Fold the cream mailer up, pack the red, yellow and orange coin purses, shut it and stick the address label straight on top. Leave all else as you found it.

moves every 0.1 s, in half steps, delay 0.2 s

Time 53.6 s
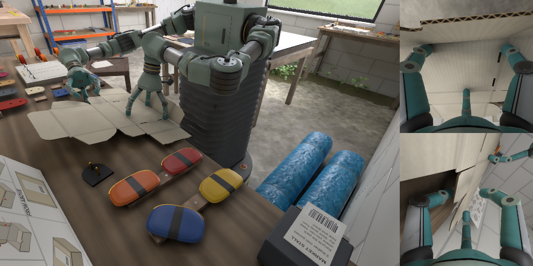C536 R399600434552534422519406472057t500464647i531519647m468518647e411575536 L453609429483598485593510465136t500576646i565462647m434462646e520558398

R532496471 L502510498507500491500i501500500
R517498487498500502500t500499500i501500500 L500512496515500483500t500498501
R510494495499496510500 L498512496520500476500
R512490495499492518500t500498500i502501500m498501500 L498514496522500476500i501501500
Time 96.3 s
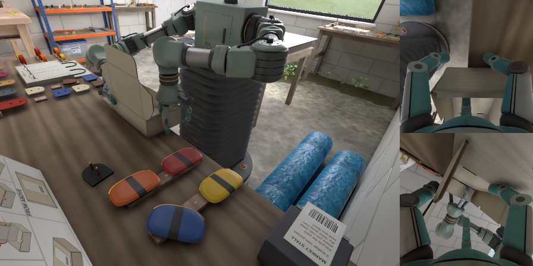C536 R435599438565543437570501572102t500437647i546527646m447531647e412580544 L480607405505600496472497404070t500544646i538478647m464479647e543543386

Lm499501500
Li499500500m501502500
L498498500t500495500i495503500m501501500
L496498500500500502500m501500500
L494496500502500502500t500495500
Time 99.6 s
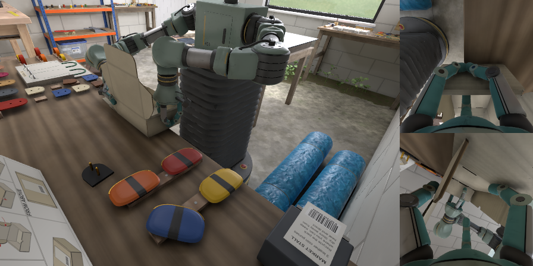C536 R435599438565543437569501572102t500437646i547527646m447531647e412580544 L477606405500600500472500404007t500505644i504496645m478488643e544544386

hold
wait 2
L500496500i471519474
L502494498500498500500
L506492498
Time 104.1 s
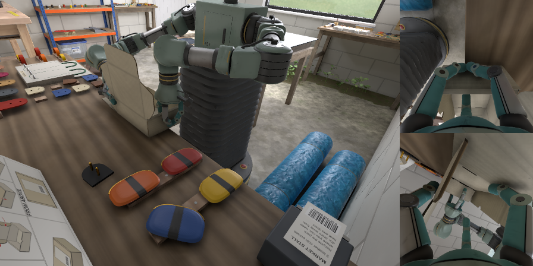C536 R435599438565543437569501572102t500437647i547527646m447531647e412580544 L478605404500600500473500404018t500508646i504496646m468481646e546543385

hold
Lt500498499
Rt500503500
hold
hold
hold
hold
hold
hold
hold
Li498502499
hold
hold
Li498502498
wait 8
Rt500503500
hold
hold
hold
L498506502
L496512502500498500500
L496512502
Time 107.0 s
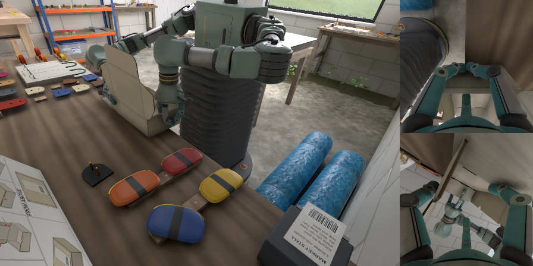C536 R435599439565543437569501572103t500437647i547527646m447531647e412580544 L478605404500600500473500404018t500508646i504495646m468481646e545543385

hold
Lm501501500
R500500500500500500500
hold
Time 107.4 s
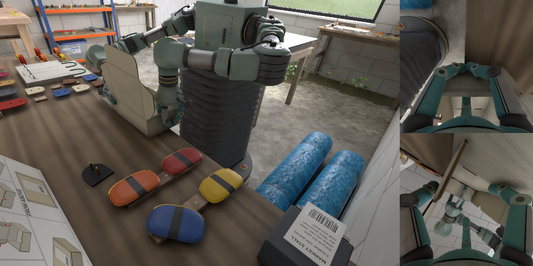C536 R435599438565543437569501572103t500437647i547527646m447531647e412580544 L478606404500600500474500403017t500508646i504495646m468482646e545544386

R498502502
Ri543507482
hold
Ri539508483
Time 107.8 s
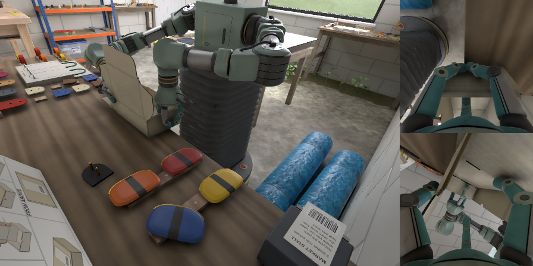C536 R435596438566543438569499572110t500437647i560526645m447531647e411579543 L478606404500600500474500404017t500508646i504495646m468482646e545544385

R495536510496500506500t500504500i538509484 L502498498
R491564515495500510500i537509485 L503500492
R489578517495502510500i536510485 L507498487
R491574513497502508500i539510486 L509494483
Rt500505500i547512486 L509492483500498500500
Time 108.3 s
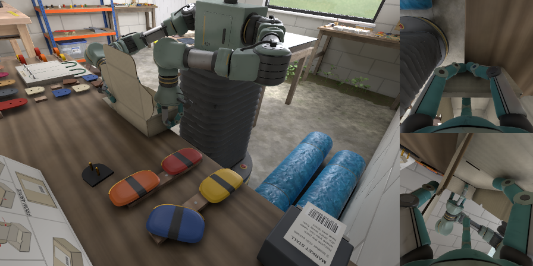C536 R434599439564544437569502572103t500437646i547526646m447531647e412580545 L479606404500600500474500404018t500508646i504495646m467481646e546544385

Ri552511485
Ri555511484 L496498498
R504548504t500504501i556511484 L485500511
Ri557511483 L481502516
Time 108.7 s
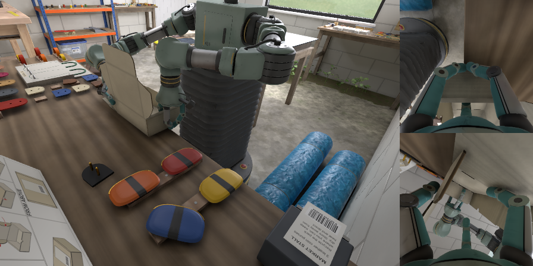C536 R433601440563545437570502571098t500439646i540528646m447531647e411580545 L480605402500600500474500403019t500508646i504495646m466479647e547543385

L485508511
Ri558510483 L492512505i498503499
Rt500503500i558510482 L496516502
Rt500502500i558509482 L496516502
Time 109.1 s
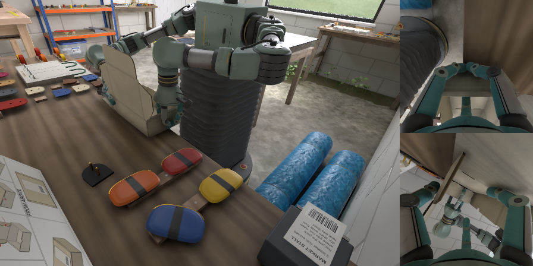C536 R433601440563545437570502571098t500438647i540528646m447531647e411580545 L477607404500600500474500403018t500508646i504495646m468481646e545544386

hold
Ri559508482
Rt500502501 L500500500
hold
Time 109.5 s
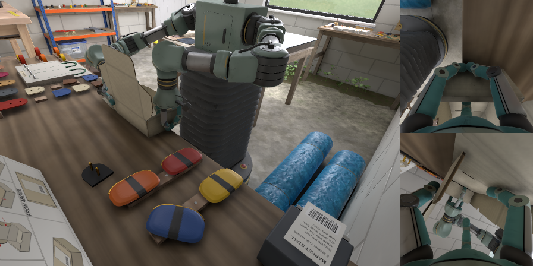C536 R433601440563546437570502571099t500437647i540528646m447531647e411580545 L477609404500600500474500403017t500508646i504495646m468482646e544546386

Ri559507482
Rt500503500i560507481
R506544504i560506481
R508538501494498500500 L500500498
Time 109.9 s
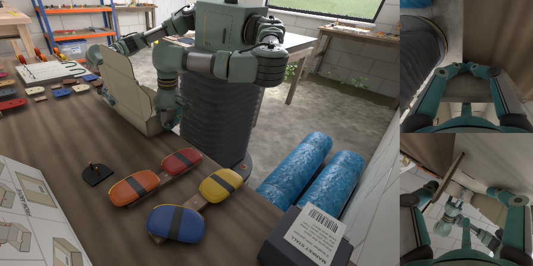C536 R433601440563545437570502571100t500436647i540527646m447531647e411580545 L477608404500600500474500403017t500508646i504495646m468482646e544546386

R510532499i560505481 L500498496500502500500
R514526497494498498500i560505481
R514524497
R512526497t500504501i558505481 L500498498
Rt500505501 L502498496
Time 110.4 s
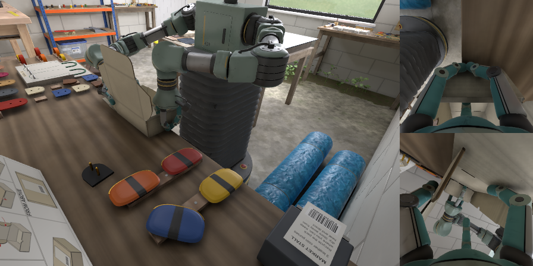C536 R434599439564544438569501572103t500436647i546525646m447531647e411580544 L477608404500600500474500404017t500508646i504495646m468481646e545545386

Ri554507482
Ri553508482 L502498496500502500500
Rt500505500 Li498502499
Ri552509482
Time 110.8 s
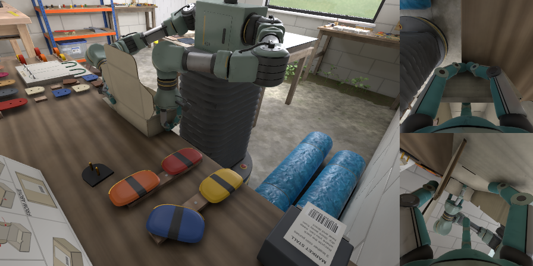C536 R435599439564544437569501572104t500436647i549524646m447531647e411579544 L477608403500600500473500404018t500508646i504495646m468481646e545545386

L500498498
Ri551509482
Ri551510482
R506534500t500505500
Ri550510483 L502498500498500498500t500501500i501501500m501501500
R504536502i550511483 L508494497496500496500t500517502i515492502m497499500
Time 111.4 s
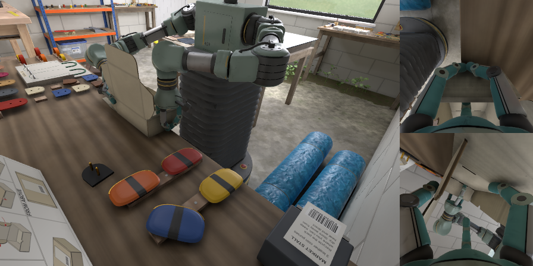C536 R435599439564544438569501572103t500437647i549525645m447531647e411579544 L477608403500600500473500404018t500508646i504495646m468481646e545545386

R502538504 L512490497491500493500t500529502i527485502m492496500
R500540506 L516488497489498491500t500537500i532482501m491495500
R500540506i550512483 L516488495491500491500t500527499i528485499m493496500
R499540508 L521490488m496497500
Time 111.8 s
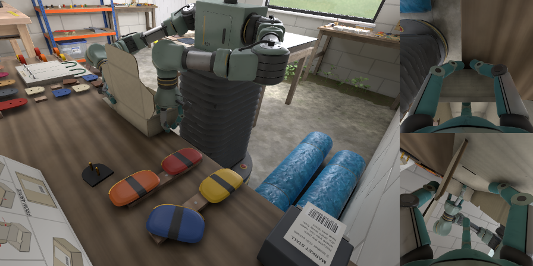C536 R434599439565544437569501572103t500438647i548525646m447531647e411580544 L479607402503600496473497404058t500535648i525483648m460478646e544543386

L525492482i508496499
R499540508i551512483 L528492480m502499500
R497538508i551512483 L528492478m504500500
R497538510 L528490478t500499500i500501500m506501500
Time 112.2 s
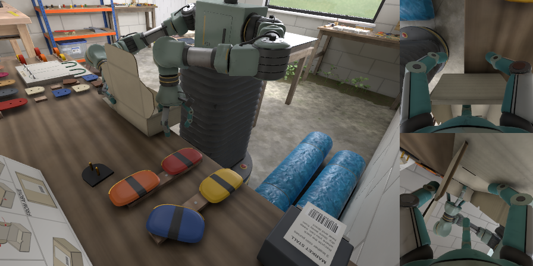C536 R434599439565543437569502572102t500438647i547526646m447531647e412580545 L482605400506600494473495404085t500549647i542475647m453475647e547541385

R497538510 L523498482m511503500
R497538510t500503501 L511512493m517506500
R497536508i552513483 L498520504m524509500
R500534506 L491518513m527511500
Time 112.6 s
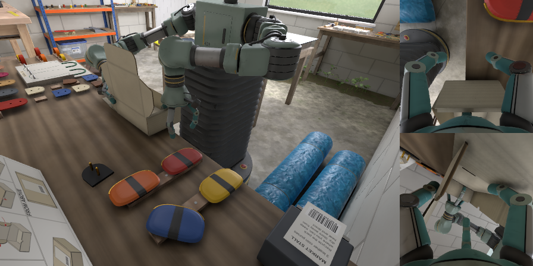C536 R434599440565543437569502572101t500437647i546526646m447531647e412580545 L486605397506600494473496404093t500549647i542476647m441468645e551540384

R502532504i552513483 L487510513m529511499
Rt500503500 L493506509m527511498
Lm525509498
Lm523509498
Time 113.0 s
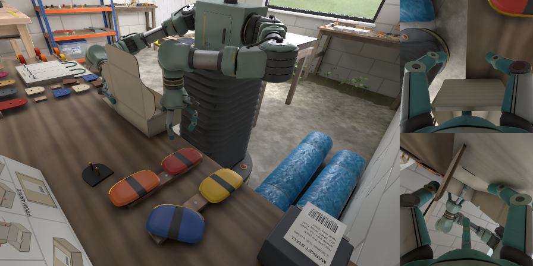C536 R434599440565543437569502572102t500438647i546526646m447531647e412580545 L484607399506600494473496404085t500548647i542476647m452474646e548542385

Ri551513483 Lm523508498
Lm523508497
Rt500502500
L504502502m523509497
Ri551514483 L491498515m524509497
L485492519t500507500i506496500m517505499
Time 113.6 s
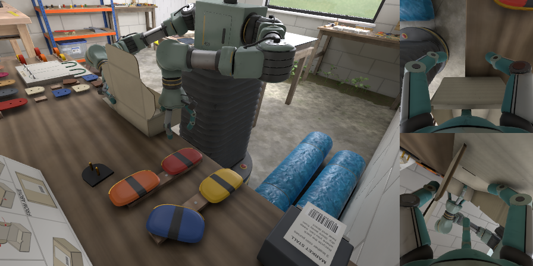C536 R434599440565543437569502572102t500437647i546526646m447531647e412580545 L483607400505600494473496404082t500548647i542476647m456475646e548542385

L489484509500500500500t500508500i507496500m513502499
Rt500502499 L500480498502500502500m506499499
L504484496m502498500
Lm499498500
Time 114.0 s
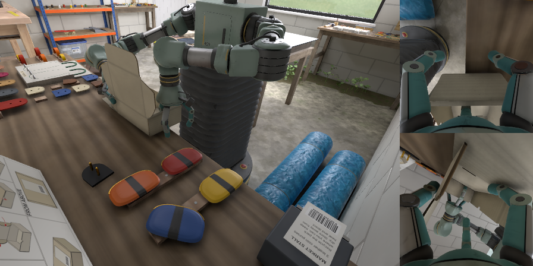C536 R434599440565543437569502572102t500438647i546526646m447531647e412580545 L481605402505600494473496404086t500556647i548472647m465477647e545541385

Lm498498500
Lm496498499
Rt500502501 Lm496498499
Ri550514483 Lm496498499
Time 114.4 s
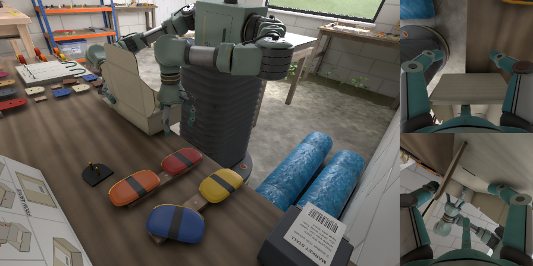C536 R434599440565543437569502572102t500437646i546526646m447531647e412580545 L482604401505600495473496404092t500556647i549472647m458473647e546541385

L498500500m496499500
L496502502m497500500
L492504507502498502500m497501500
L491506509
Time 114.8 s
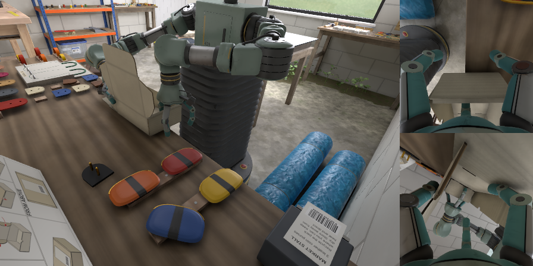C536 R434599440564543437569502572103t500436647i546526646m447531647e412580545 L481604401505600495473496404096t500556647i549472647m453471646e546541385

Ri550515484 L491506509502498502500
hold
L496502504
Lm500501500
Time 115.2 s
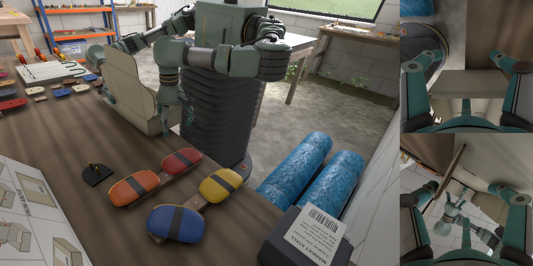C536 R434599439565543437569502572103t500436647i546526646m447531647e412580545 L480605403504600496474497404097t500556647i549472647m451471646e545542386

hold
Rt500504501
hold
Ri550515483
Rt500504500 L506498498m501501501
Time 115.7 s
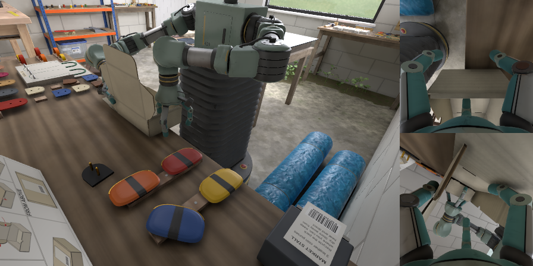C536 R434599439564543437569502572103t500437647i546527646m447531647e412580545 L480606403504600496474497404097t500556647i549472647m451472646e545542386

R500534506 L517496491498500500500
R501536508 L531494482496500500500
R499536508 L538492479494500500500
R499536510i550514483 L540492479494500500500
R499538510 L540492479494500500500m504501500
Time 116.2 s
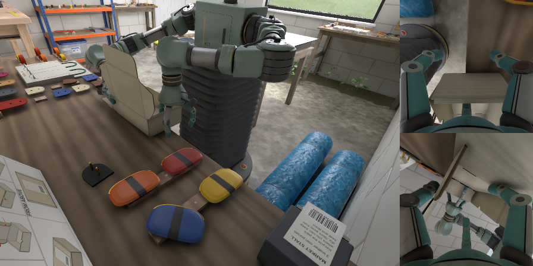C536 R434599439564543437569502572102t500437647i546527646m447531647e412580545 L485605400503600494474495404098t500556647i549472647m448472647e549541384

L533492483492500501500m507501500
R499538510 L520492496486502501500m514503501
R499536510t500503500 L507490508480506506500m521507502
R501532508i552513483 L497488516477510508500m525509502
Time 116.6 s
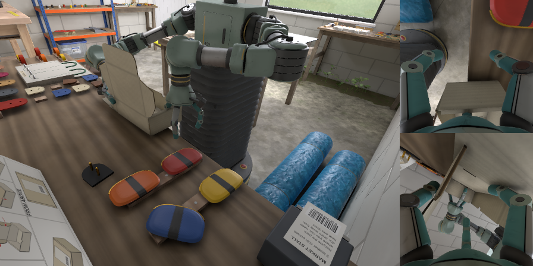C536 R434600440565542437569502572101t500438647i544528646m447531647e412580545 L489604398502599487473488404107t500556647i549472647m436465645e554540384

R502530506 L494486521473516510500m527510501
Ri552512483 L491484517471520508500m528510500
Rt500501500 L493480511468524506500m526510499
L494478506468524506500m524511499
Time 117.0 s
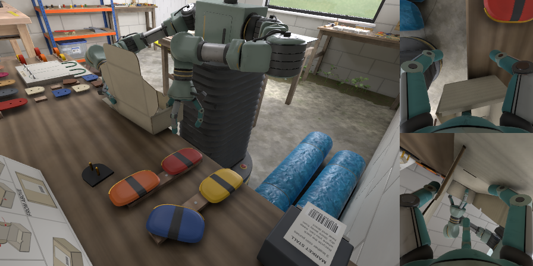C536 R434599440565543437569502572101t500439647i545528646m447531647e412580545 L488602401496596473467473410101t500556647i549472647m446468646e551537384

Ri552511483 L496476504468526506500m523511498
L496478502470528504500m522512498
Rt500499500 L494478500474530500500m522512498
L490478499477532494500m523512498
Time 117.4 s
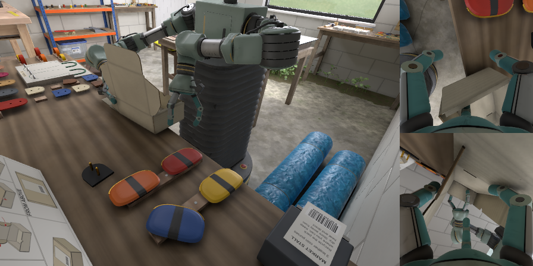C536 R434599440565543437569502572101t500439647i545528646m447531647e412580545 L486599401486588454453454425099t500557647i549472647m449469646e548532385

Ri552510483 L488476497481534487500m523512498
L488476495483536485500m523512497
L488478495485536483500m523512497
Rt500501500i553510482 L485480493489536483500
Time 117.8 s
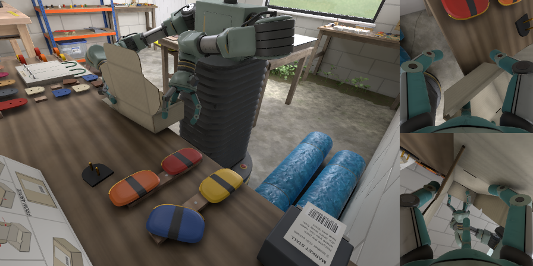C536 R434599440565542437569502572102t500438647i545528646m447531647e412580545 L483596401482583448438449440098t500557647i549472647m449471647e544527387

R500534504 L483482493492536481500m525511497
Ri552510482 L483486493496534478500m524509497
L484490495498532476500
L486494495502530476500m524507497
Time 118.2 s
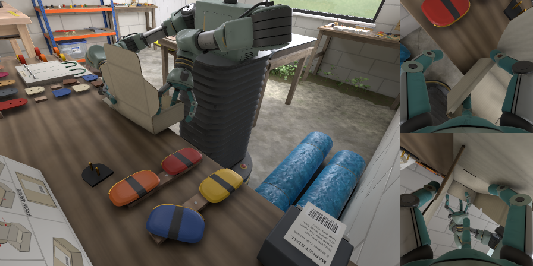C536 R434599440565542437569502572102t500438647i546527646m447531647e412580545 L480594401480582447421455458096t500557647i549472647m450475646e542523388

Ri553509482 L488498495504524480500
Lm522504497
hold
Lm520501498
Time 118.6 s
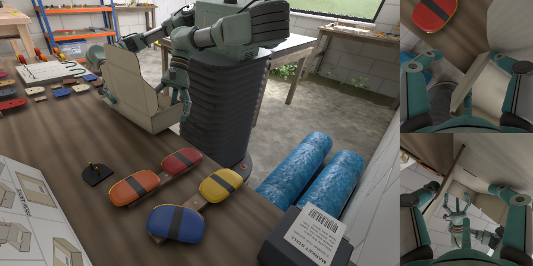C536 R434599440565542437569502572102t500438647i546527646m447531647e412580545 L478594401483585451411465470093t500555647i549472647m453478646e540522389

Rt500502500 Lt500502500m520500498
Lm519499498
Lt500503500m519498498
L504496496m518497498
L504502496m518496499
Rt500503500 L506508494m517495499
L506512494t500504500m517494499
L508516493m516493499
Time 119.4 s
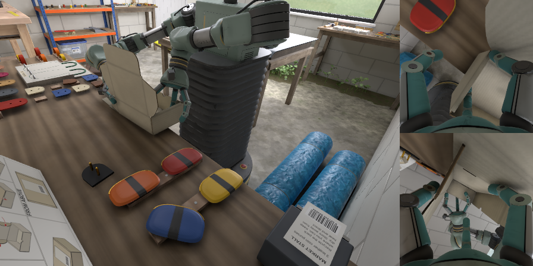C536 R434599440565542437569502572102t500438647i546527646m447531647e412580545 L477595401482585451411465470093t500555647i549472647m453478646e540522389

L508520495m516492499
L508524497500502496500m515491499
L508530497t500504500m514489499
L508532497m512487500
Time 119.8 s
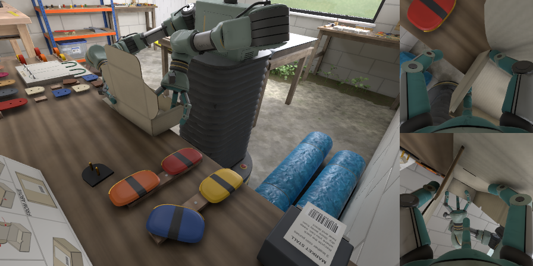C536 R435599440565542437569502572102t500437646i546526646m447531647e412580545 L478597401482585451412464470092t500558646i549472647m456479646e541524389

L510530495m510485500
Lt500500501m508483500
Lt500498501m506482500
Lm504481500
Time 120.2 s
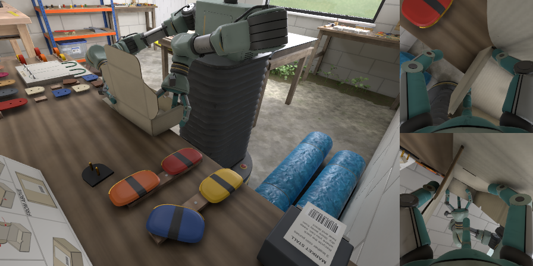C536 R435599440565542437569502572102t500437646i546526646m447531647e412580545 L477599402480585451412463471093t500560646i549472647m458478646e540526388

Lt500497500m503480500
Lm502480500
L511514491t500496500m502481499
L511502493498498494500t500496501m502482499
L512488497496496496500t500495501
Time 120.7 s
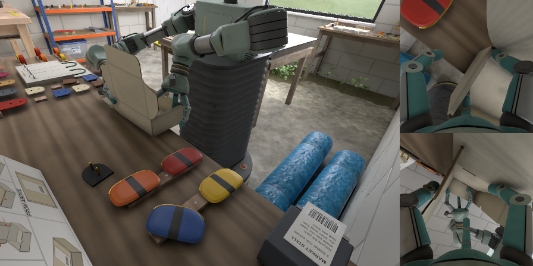C536 R435599440565542437569502572102t500437646i546526646m447531647e412580545 L477599402480585451412463471096t500559646i549472647m455472647e540526388

L512476499494494498500t500495501m503485499
Ri552510482 L512470499494492500500m504487498
L512476497498488502500i499501500m502497499
Rt500503501 L512488497504486502500t500498500i493504500m509508500
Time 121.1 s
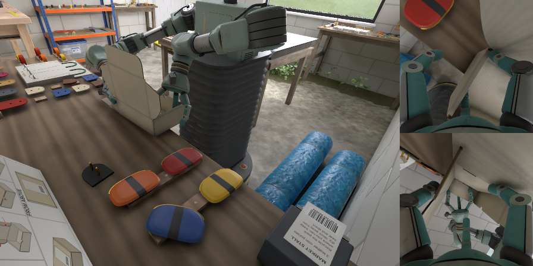C536 R434599439565542437569501572102t500438646i546527646m447531647e412580545 L478597402481584449413461471098t500553647i549472647m449465647e539523389

L510494497t500491499i486508499m516514500
Rt500502501 Lt500486499i481511498m523516499
L502496500500498498500t500506500i506497500m504503500
Li512493500m503499499
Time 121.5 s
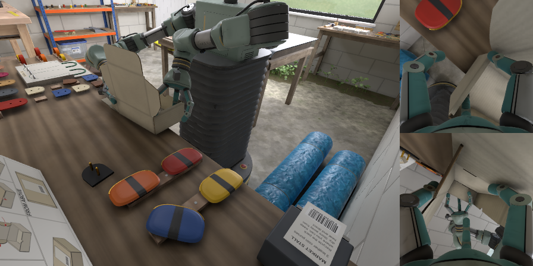C536 R435599439565542437569502572102t500438647i546526646m447531647e412580545 L480595402483584448415460464086t500548647i540477647m448471647e540523389

hold
Rt500502500 L500498498500500500500m505498500
L498498500496502500500m506498500
L498502502488506503500m507498500
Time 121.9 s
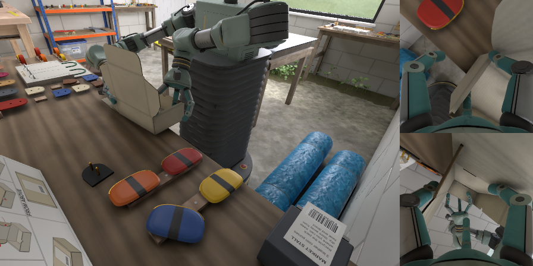C536 R435599439565542437569502572102t500438647i546526646m447531647e412580545 L480595401483584448416461463098t500556647i548472646m447473646e540522389

Ri552511482 L498502504484508503500
L498502502488508501500m508499500
L498500500494504500500
Lm509500501
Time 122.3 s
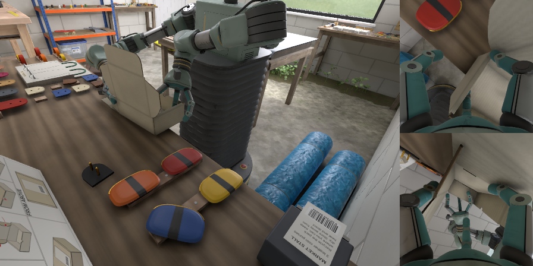C536 R435599439565542437569502572102t500437647i546526646m447531647e412580545 L479595402480580443415457469098t500556647i548472646m448471646e537522390

Rt500501500
Lm510501501
L504500502500500498500
L508502503504496496500m511501500
L510508505509494493500
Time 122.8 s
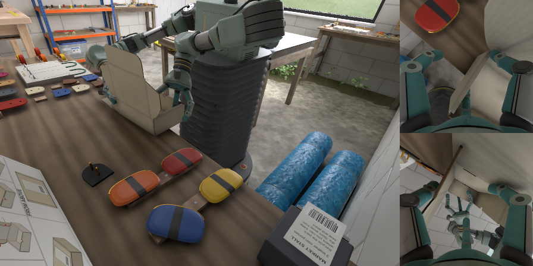C536 R435599439565542437569502572102t500437647i546526646m447531647e412580545 L479595402479579443415456470098t500556647i548472646m449471647e537522390

L510518505513496491500
L508526503515498489500m510498500
L506530502515502487500
L506530502513502487500m507495500
